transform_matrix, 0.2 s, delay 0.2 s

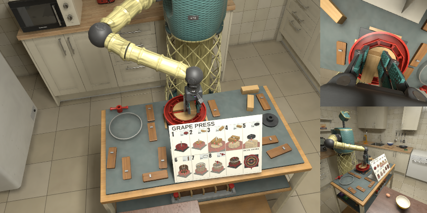R 675 19 1010, 0 0 -100, 23 -97 0, 35. Base. Camera 1598 35 2110, -64 -13 -76, -11 99 -8
matrix: 0.972 0.234 0.004 0.675 0.234 -0.972 0.001 0.019 0.004 0.000 -1.000 1.010; gripper: 0.035
base: 0.000 0.000 0.000

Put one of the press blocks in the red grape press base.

matrix: 0.972 0.234 0.003 0.672 0.234 -0.972 0.001 0.014 0.003 0.000 -1.000 0.999; gripper: 0.025
